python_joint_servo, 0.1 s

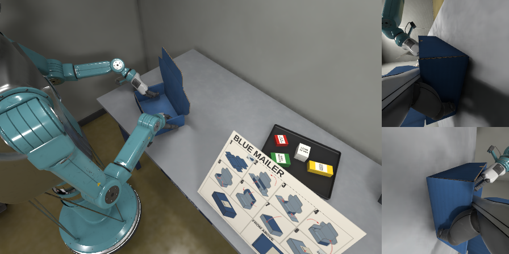R joints 7 12 -21 103 12 -51 -71, 491 -153 803, 65 -33 -68, 27 94 -20, 7, tips 13 38 124, 20 60 124, 4 58 124. L joints 29 17 -32 75 70 -46 -116, 552 79 807, 70 -19 -69, 25 97 0, 6, tips 16 -35 124, 21 -56 125, 4 -56 125. Torso joints 347. Base. Camera 98 -679 1622, 42 45 -79, 74 -68 1
right.servo_j([0.121, 0.212, -0.374, 1.790, 0.213, -0.888, -1.240])
right.gripper.move(0.007)
right.move_thumb(0.013, 0.038, 0.124)
right.move_index(0.020, 0.060, 0.124)
right.move_middle(0.004, 0.058, 0.124)
left.servo_j([0.509, 0.303, -0.561, 1.305, 1.225, -0.802, -2.023])
left.gripper.move(0.006)
left.move_thumb(0.016, -0.035, 0.124)
left.move_index(0.021, -0.056, 0.125)
left.move_middle(0.004, -0.056, 0.125)
torso.move(0.347)
base.move(0.000, 0.000, 0.000)

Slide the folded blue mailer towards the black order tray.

right.servo_j([0.109, 0.213, -0.378, 1.787, 0.199, -0.863, -1.246])
right.gripper.move(0.009)
right.move_thumb(0.013, 0.037, 0.124)
right.move_index(0.020, 0.062, 0.124)
right.move_middle(0.004, 0.060, 0.124)
left.servo_j([0.501, 0.304, -0.560, 1.305, 1.231, -0.794, -2.042])
left.gripper.move(0.008)
left.move_thumb(0.016, -0.034, 0.124)
left.move_index(0.021, -0.057, 0.125)
left.move_middle(0.004, -0.058, 0.125)
